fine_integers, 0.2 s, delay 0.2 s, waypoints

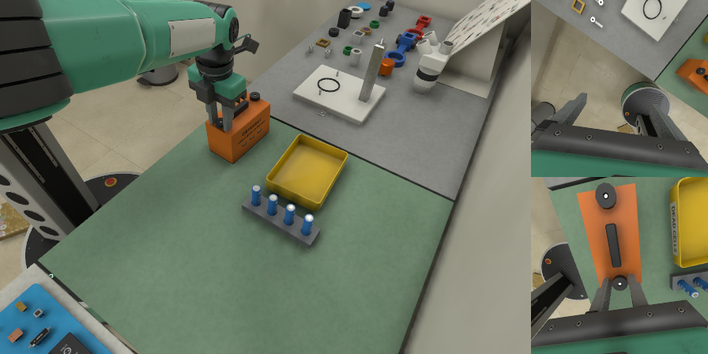R 499 17 107, -1 -1 -100, 92 -40 0, 30. L 479 404 304, 0 0 -100, 0 -100 0, 110. Camera 686 -494 582, -10 62 -78, 98 19 3
49853,1733,10682,26256,17219,-144,2989,47865,40401,30381,31384,5,-35,11000

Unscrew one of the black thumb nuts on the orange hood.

49842,1691,10786,31189,3348,-167,2989,47869,40382,30405,31419,8,-5,11000
